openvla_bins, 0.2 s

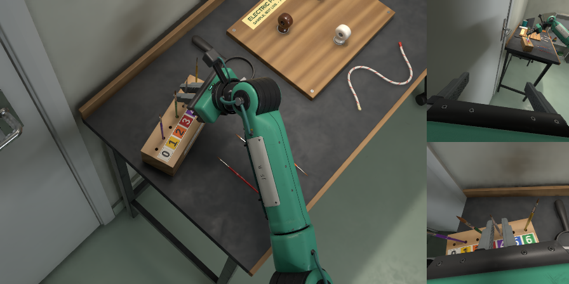R -65 -105 1095, -69 -11 71, 51 -77 37, 16. L -656 353 709, 40 -61 68, 88 45 -11, 110. Camera 1083, 6 -40 -91

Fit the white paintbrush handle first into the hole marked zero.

128 128 129 128 128 128 10 128 128 128 128 128 128 255
